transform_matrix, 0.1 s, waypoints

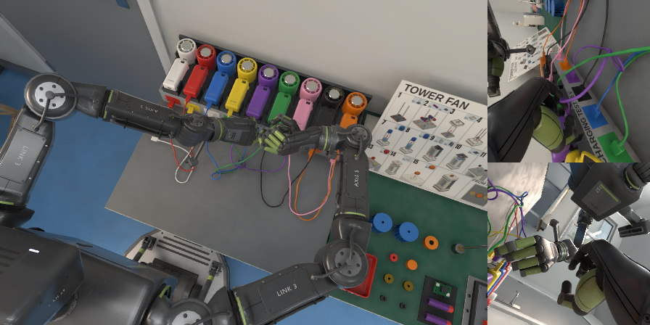R 519 -211 221, 39 92 -3, -92 39 0, 10, tips 17 29 106, 18 65 108, 6 44 74, -10 40 66, -21 39 59. L 554 -157 93, 73 -4 -68, 8 100 3, 2, tips 18 -34 106, 18 -58 108, 7 -45 63, -10 -43 55, -22 -42 51. Base. Camera 174 -274 951, 30 10 -95, 34 -94 1
right matrix: -0.008 -0.921 0.389 0.519 -0.030 0.389 0.921 -0.211 -1.000 -0.005 -0.031 0.221; gripper: 0.010; thumb: 0.017 0.029 0.106; index: 0.018 0.065 0.108; middle: 0.006 0.044 0.074; ring: -0.010 0.040 0.066; little: -0.021 0.039 0.059
left matrix: -0.680 0.082 0.728 0.554 0.077 0.996 -0.040 -0.157 -0.729 0.029 -0.684 0.093; gripper: 0.002; thumb: 0.018 -0.034 0.106; index: 0.018 -0.058 0.108; middle: 0.007 -0.045 0.063; ring: -0.010 -0.043 0.055; little: -0.022 -0.042 0.051
base: 0.000 0.000 0.000

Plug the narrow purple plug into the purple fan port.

right matrix: -0.008 -0.921 0.389 0.519 -0.031 0.389 0.921 -0.211 -0.999 -0.004 -0.032 0.221; index: 0.018 0.064 0.108; middle: 0.006 0.043 0.074; ring: -0.010 0.041 0.065
left matrix: -0.683 0.073 0.726 0.553 0.069 0.997 -0.035 -0.157 -0.727 0.027 -0.686 0.093; gripper: 0.000; thumb: 0.019 -0.045 0.100; index: 0.020 -0.047 0.101; ring: -0.010 -0.043 0.056; little: -0.021 -0.041 0.051
